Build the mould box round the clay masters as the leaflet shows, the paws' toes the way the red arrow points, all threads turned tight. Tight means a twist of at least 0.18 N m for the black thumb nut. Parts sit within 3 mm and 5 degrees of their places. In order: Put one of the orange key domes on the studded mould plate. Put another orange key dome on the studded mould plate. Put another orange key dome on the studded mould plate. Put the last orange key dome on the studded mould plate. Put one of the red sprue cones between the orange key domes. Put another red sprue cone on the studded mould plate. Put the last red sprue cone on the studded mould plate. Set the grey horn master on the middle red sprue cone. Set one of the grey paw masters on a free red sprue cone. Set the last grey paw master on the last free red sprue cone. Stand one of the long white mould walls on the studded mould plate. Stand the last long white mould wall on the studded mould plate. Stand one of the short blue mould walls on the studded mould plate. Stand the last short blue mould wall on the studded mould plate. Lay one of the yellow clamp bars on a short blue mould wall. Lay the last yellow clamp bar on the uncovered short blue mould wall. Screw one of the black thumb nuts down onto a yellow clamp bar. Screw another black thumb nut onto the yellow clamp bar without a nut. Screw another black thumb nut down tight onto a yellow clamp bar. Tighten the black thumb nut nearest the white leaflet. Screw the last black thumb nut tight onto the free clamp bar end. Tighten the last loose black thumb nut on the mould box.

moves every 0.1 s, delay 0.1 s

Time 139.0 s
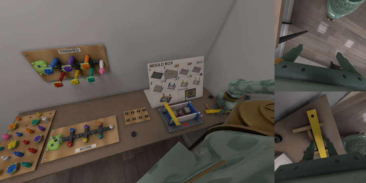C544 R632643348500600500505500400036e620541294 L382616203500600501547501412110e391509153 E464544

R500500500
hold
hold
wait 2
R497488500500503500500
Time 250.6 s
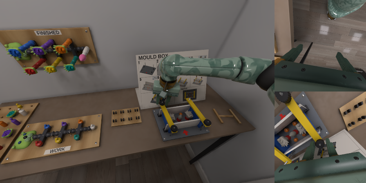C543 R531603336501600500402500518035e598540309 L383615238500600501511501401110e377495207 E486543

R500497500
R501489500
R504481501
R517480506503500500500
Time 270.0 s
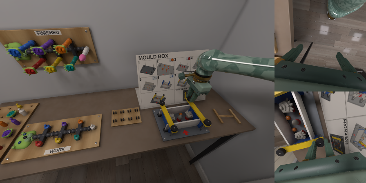C543 R570601343501600500488500599025e618536291 L383615238500600501511501401110e377495207 E486543

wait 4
R499499499500476501511
R498499499500451501500
R499499499500442500500
R500500499501441500500
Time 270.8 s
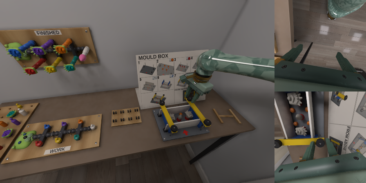C543 R570601343500600500445500583036e618537291 L383615238500600501511501401110e377495207 E486543

R500500499501441500500
R500500500500440500500
R500499500500440500500
R500499500500441500500e501501499
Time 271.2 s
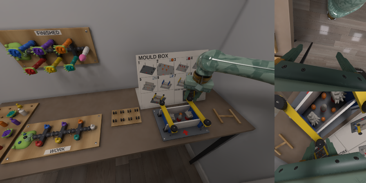C543 R570601343500600500400500509036e619540290 L383615238500600501511501401110e377495207 E486543

R501500499501441500500
R500500500501440500500
R500500500500440500500
R500499500500441500500
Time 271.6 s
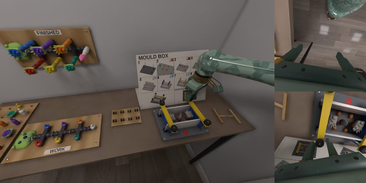C543 R570601343500600501423500436036e619541290 L383615238500600501511501401110e377495207 E486543

R500499499500441500500
R501500499501440500500
R500500500501440500500e500501500
R500500500500441500500
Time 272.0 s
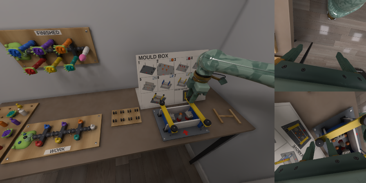C543 R570601343499600500502500400036e619543290 L383615238500600501511501401110e377495207 E486543

R500499500500441500500
R500500499501440500500
R500500499501440500500
R500500500500441500500
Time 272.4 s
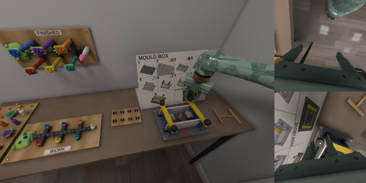C543 R570601343499600500579500439036e619544290 L383615238500600501511501401110e377495207 E486543

R500499500500441500500
R500499500500440500500e500501500
R500500499501440500500
R500500499501449500464
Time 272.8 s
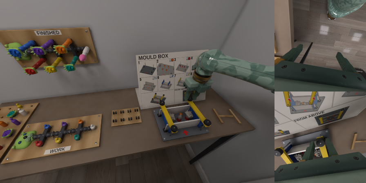C543 R570601343500600499594500535036e619546290 L383615238500600501511501401110e377495207 E486543

R500500499500491500500
R500500500500535500500
R498500499500556500500
R499500499500560500500
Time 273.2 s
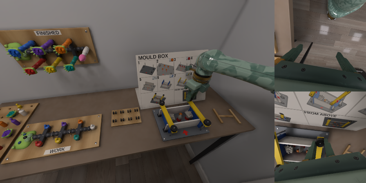C543 R570601343501600500595499531025e618546290 L383615238500600501511501401110e377495207 E486543

R499500499500561500500
R499500499500561500500e500493501
R499500499500561500500
R499500499500561500500
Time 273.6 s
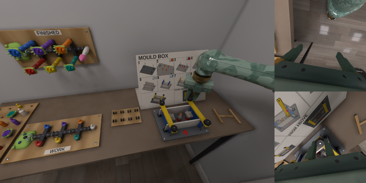C543 R570601343501600500589499455025e619544290 L383615238500600501511501401110e377495207 E486543

R499500499500561500500
R499500499500560500500
R499500499500560500500
R499500499500561500500
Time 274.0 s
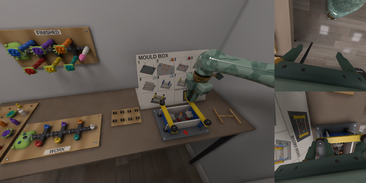C543 R570601343501600500520500402025e619542290 L383615238500600501511501401110e377495207 E486543

R500500499500561500500
R500500498500561500500e500493500
R499500498500561500500
R499500498500560500500
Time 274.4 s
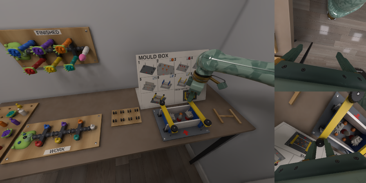C543 R570601343501600500436500424025e619541290 L383615238500600501511501401110e377495207 E486543

R499500498500560500500
R499500498500561500500
R499500498500561500500
R499500498500560500500
